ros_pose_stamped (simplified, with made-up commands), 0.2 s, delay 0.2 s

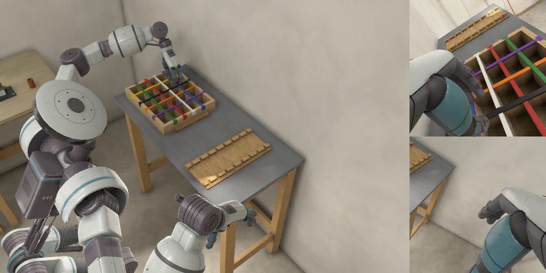R 378 -582 297, 0 0 -100, 100 0 0, 119, tips 21 -14 152, 30 130 154, 6 130 155. L 771 367 109, -5 -4 -100, -4 100 -4, 33, tips 21 -31 153, 33 -85 155, 9 -86 154. Base. Camera -39 -1067 1366, 40 57 -72, 81 -59 -2
right_pose: {position: {x: 0.3776, y: -0.5823, z: 0.2970}, orientation: {x: -0.707, y: -0.707, z: 0.000, w: 0.000}}
right_gripper: {position: 0.1190}
right_thumb: {thumb_x: 0.0213, thumb_y: -0.0136, thumb_z: 0.1519}
right_index: {index_x: 0.0299, index_y: 0.1296, index_z: 0.1536}
right_middle: {middle_x: 0.0057, middle_y: 0.1303, middle_z: 0.1545}
left_pose: {position: {x: 0.7713, y: 0.3673, z: 0.1095}, orientation: {x: 0.020, y: -0.999, z: 0.022, w: 0.023}}
left_gripper: {position: 0.0332}
left_thumb: {thumb_x: 0.0214, thumb_y: -0.0314, thumb_z: 0.1529}
left_index: {index_x: 0.0332, index_y: -0.0845, index_z: 0.1546}
left_middle: {middle_x: 0.0087, middle_y: -0.0856, middle_z: 0.1544}
base: {forward: 0.0000, left: 0.0000, turn_left: 0.000}

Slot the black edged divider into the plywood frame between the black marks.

right_pose: {position: {x: 0.3769, y: -0.5823, z: 0.2973}, orientation: {x: -0.707, y: -0.707, z: 0.000, w: 0.000}}
right_thumb: {thumb_x: 0.0212, thumb_y: -0.0135, thumb_z: 0.1519}
right_index: {index_x: 0.0300, index_y: 0.1295, index_z: 0.1536}
left_pose: {position: {x: 0.7386, y: 0.3670, z: 0.1757}, orientation: {x: 0.210, y: -0.978, z: 0.006, w: 0.008}}
left_gripper: {position: 0.0623}
left_thumb: {thumb_x: 0.0215, thumb_y: -0.0168, thumb_z: 0.1529}
left_index: {index_x: 0.0334, index_y: -0.0996, index_z: 0.1545}
left_middle: {middle_x: 0.0089, middle_y: -0.0995, middle_z: 0.1544}
